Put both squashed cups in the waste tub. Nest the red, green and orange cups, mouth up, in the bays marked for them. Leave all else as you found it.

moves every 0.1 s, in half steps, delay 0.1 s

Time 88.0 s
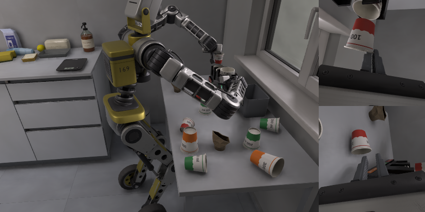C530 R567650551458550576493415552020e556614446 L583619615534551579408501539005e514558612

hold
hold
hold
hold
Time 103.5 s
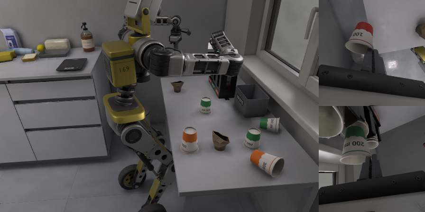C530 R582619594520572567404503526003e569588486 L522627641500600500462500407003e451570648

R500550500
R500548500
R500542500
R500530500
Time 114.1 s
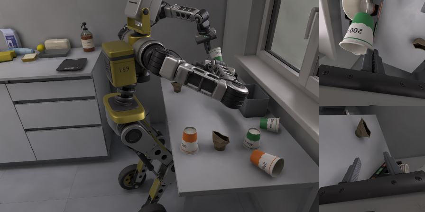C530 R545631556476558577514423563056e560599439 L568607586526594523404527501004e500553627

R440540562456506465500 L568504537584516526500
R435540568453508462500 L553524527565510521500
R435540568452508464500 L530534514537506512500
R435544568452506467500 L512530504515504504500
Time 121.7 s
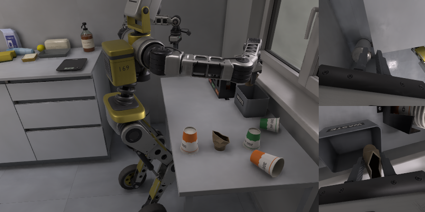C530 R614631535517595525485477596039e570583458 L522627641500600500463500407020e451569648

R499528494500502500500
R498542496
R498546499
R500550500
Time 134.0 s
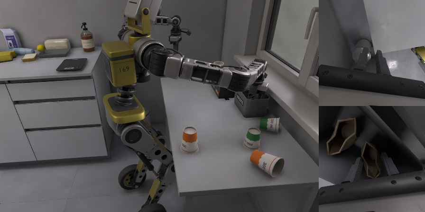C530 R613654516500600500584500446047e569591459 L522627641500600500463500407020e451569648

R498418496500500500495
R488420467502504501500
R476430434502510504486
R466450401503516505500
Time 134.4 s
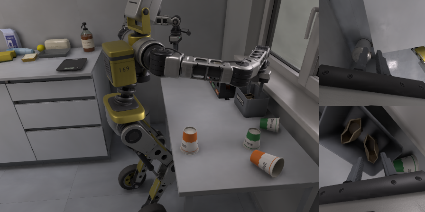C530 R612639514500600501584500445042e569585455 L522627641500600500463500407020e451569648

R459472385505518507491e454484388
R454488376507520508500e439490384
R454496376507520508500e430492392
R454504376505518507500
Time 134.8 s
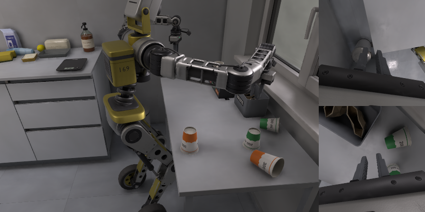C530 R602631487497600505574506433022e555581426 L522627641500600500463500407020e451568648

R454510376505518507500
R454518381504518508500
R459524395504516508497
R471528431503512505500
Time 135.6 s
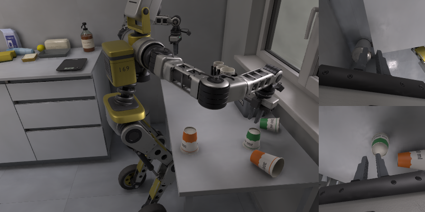C530 R589638454492599511561514422019e534579408 L522627641500600500463500407020e451568648

hold
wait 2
R502510501
R499524502
R496534505
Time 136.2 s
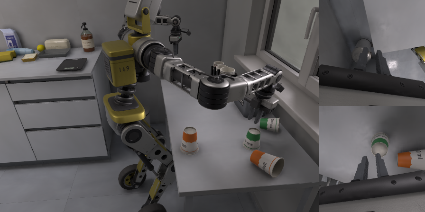C530 R589640454491599511561514422019e534579408 L522627641500600500463500407020e451568648

R496536505
R496536505
R497532503
R497524503
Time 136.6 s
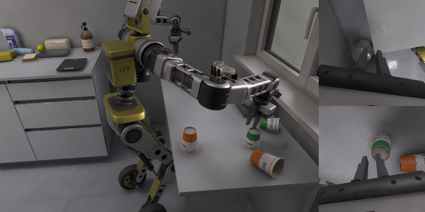C530 R589647455491599511561514422019e535580408 L522627641500600500463500407020e451568648

R499516502
R500508500
hold
R500502500
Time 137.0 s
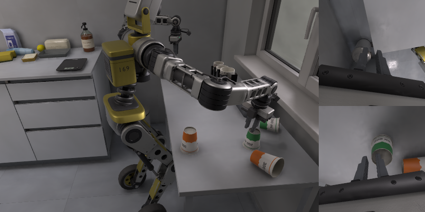C530 R588650455491599511561514422019e535581408 L522627641500600500463500407020e451568648

R500502500500502500481
hold
hold
hold
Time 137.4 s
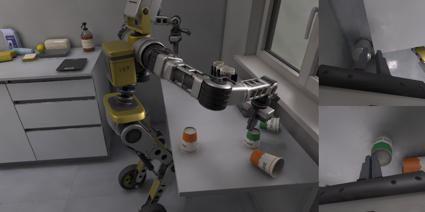C530 R588650455492599511560514421003e535581408 L522627641500600500463500407020e451568648

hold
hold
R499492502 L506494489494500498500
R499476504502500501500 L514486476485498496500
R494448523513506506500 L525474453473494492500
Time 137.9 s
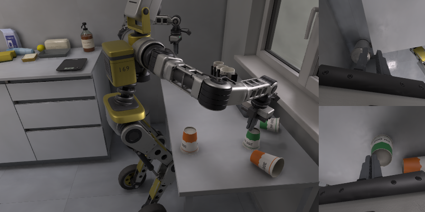C530 R588648456491599511560514421003e535580408 L524626639501600496463496407020e451568648

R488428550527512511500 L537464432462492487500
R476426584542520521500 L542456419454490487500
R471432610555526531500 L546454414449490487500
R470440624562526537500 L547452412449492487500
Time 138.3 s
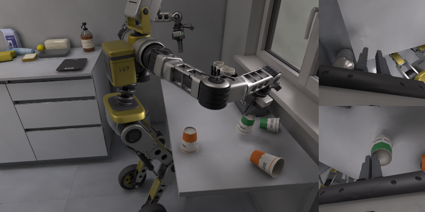C530 R584633472481590540545544423004e535580408 L532617623512593465468470410020e454568648

R468444626563526540500 L547450412449492487500
R468446626562524544500 L546450411449492487500
R468448623562522547500 L544450413448492489500e518504499
R470450620561520549500e525516517 L546452411449492490500
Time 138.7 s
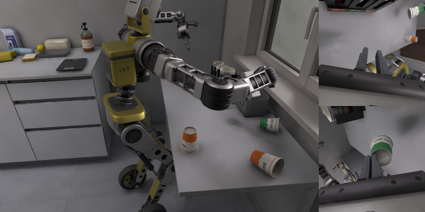C530 R578623495469559574517580443003e538581410 L541608606521575438469445423020e457569648

R472452618560516550500 L546454411452492490500
R473452617561512552500 L543460414455494492500
R473454614560508553500 L540466422459496493500
R472454611560504553500 L528482440474498494500
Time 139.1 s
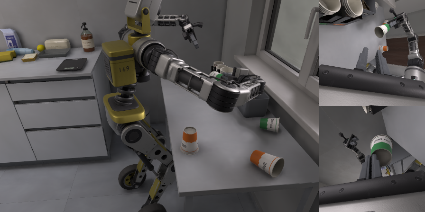C530 R571612520465508593478596483003e544587415 L551598587528549417468423444020e463571648

R474454610560500553500 L514494463487500497500
R476458604558498549500 L507500482
R477464592553496545500e525592594
R483474566539494534500e513570580
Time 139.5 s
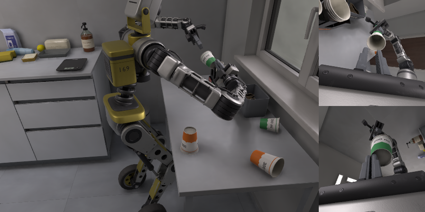C530 R566603543471457585444580521003e552605430 L554597580529540413467419451020e468574647

R490484541525496520500e503546554
R496492517511498509500
R498498506
R500500500500500500500
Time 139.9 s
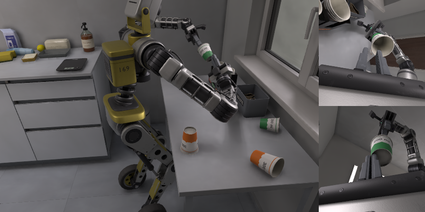C530 R564600550476440576433567532003e554615443 L554597580529540413467419451020e468574647

hold
hold
L505502491
L508506481502498501500
L511510470
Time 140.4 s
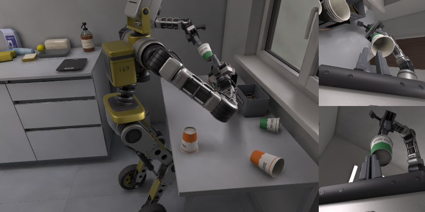C530 R564600550475440576433567532003e554615443 L554597579530540413467419451020e468574647

L511512468
L509514469e523494493
L510514472
L508510478
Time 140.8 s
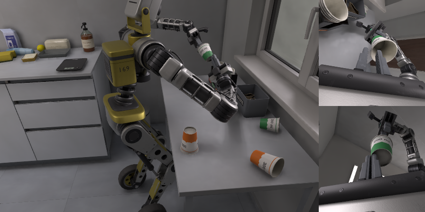C530 R564600550475440576433567532003e554615443 L557600573530541414468419450020e472573646

L504506488
L502502494
hold
hold
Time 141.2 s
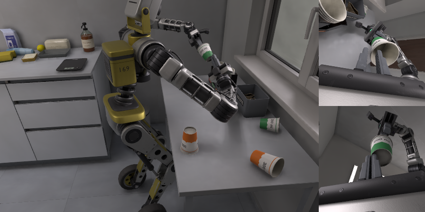C530 R564600550475440576433567532003e554615443 L557601570530541414467419450020e475573645

L500500500500500500480
hold
hold
hold
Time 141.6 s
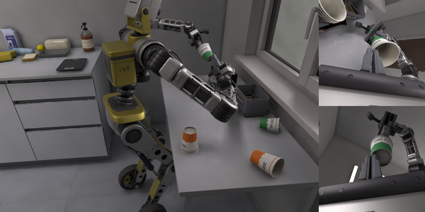C530 R564600550476440576433567531003e554615443 L557601570530541414467420450004e475573645

hold
hold
R499500502501500498511
hold
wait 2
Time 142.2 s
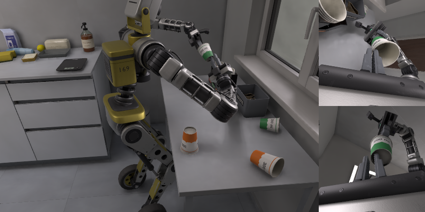C530 R564600550475439576433567532014e554616443 L557601570530541414467419450004e475573645

R501504496 L499500502
R504510488 L497496507
R512520469495502506506 L501490521506500502500
R522530443491506518500 L509486540515500510500
R534540425486514537500 L522492549526498518500
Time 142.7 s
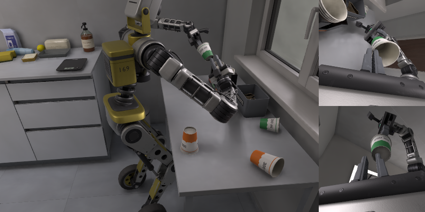C530 R566603546478441577431566531020e551615437 L557600573529544415469421448004e474571645

R543548421481522559500 L541502548537494524500
R546554424482528573500e447470419 L555510547544492528500
R546556427486530578500 L559514545547492528500
R545556428491532578500 L559518542548490526500
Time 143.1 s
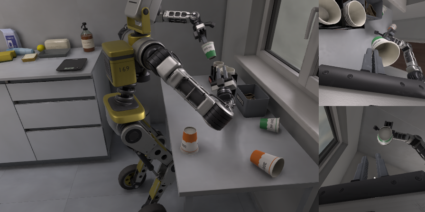C530 R575613529517450585414534538020e540609420 L567600584522570432485434427004e487559638

R543556430496534576500 L560520540547490525500
R542560431502536574500 L560522538545490523500
R541562433506540572500 L558524536544488522500
R539562432509544569500 L553524533542488518500
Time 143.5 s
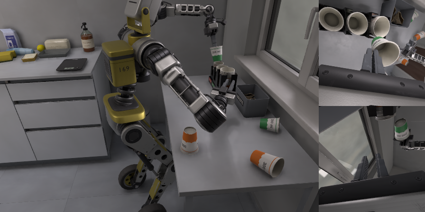C530 R583624516555470578417493556020e534604413 L578604591512589457499457410004e500554627

R541564430513546567500 L549528529539490516500
R542568429517550562500 L538528520531492512500
R542570429519556559500e505510507 L522524510519496508500
R542574431520558555500 L511518506
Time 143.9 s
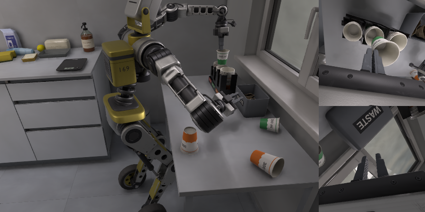C530 R593639499588503548460450577020e532603411 L588609598502599486511485402004e515555608

R544576435521558548500 L503510503503500500500
R540570450517546537500
R531550471511528522500
R520530488505514509500
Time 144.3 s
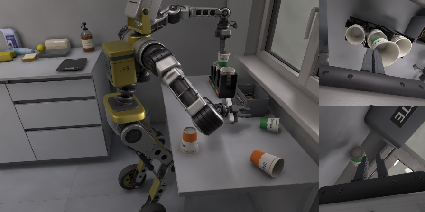C530 R601654488595528516507434575020e533610415 L589611598502599488511488401004e516556608

hold
hold
hold
R510502500500504500500 L500514503497500500500
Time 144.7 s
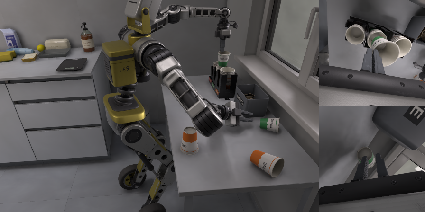C530 R603657487595530513511433574020e533611416 L589611598502599488511488401004e516556608

R522504502500506500500 L500530503
R530506504500508500500 L502542501498500499500
R532506502500506500500 L500546500500502497500
R534508502 L500548500
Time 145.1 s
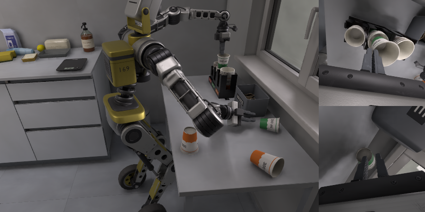C530 R607658487595530509514433573020e535613419 L589617598502599487511486402004e516558609

R534510502500502500500 L500550500e503516503
R532510502 L500546500
R526508503 L500540500
R519506502 L500528500
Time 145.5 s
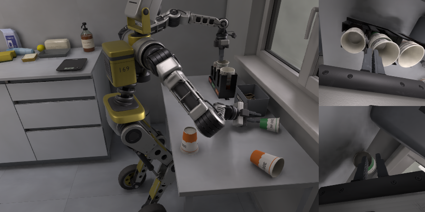C530 R615660487595530507516433573020e537616422 L589628598503599486510486401004e516563611

R512504502 L500516500
L500508500
L500504500
R500500500
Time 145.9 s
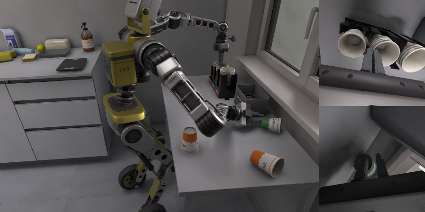C530 R617660488595530507515433573020e537617423 L589631598503599486510486401004e517564611

R501500498499500502480 L498500499499500502511
hold
R500500500500500500500 L500500500
hold
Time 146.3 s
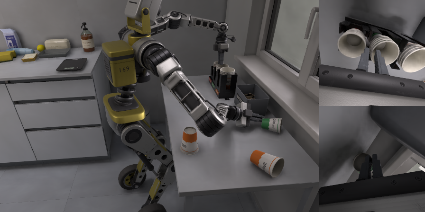C530 R617660488595530507516434573001e537616423 L589632598502599486510486402015e517565611

hold
hold
R500490500 L500492500
R496474502498498499500 L500484497498500499506
R477446507490484500500 L493466489493502497500
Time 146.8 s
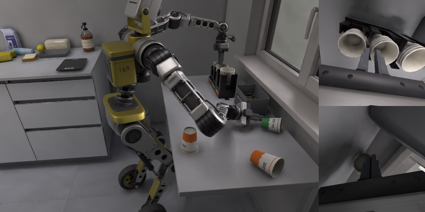C530 R617659488595530507516434573001e537616423 L589630598502599486510486402018e517564611

R449424516477468500500 L483454479483504492500
R420418523464450494500 L472454462472506487500
R403426532456436488500 L460464447463510483500
R398432538454428481500 L456472439455512479500
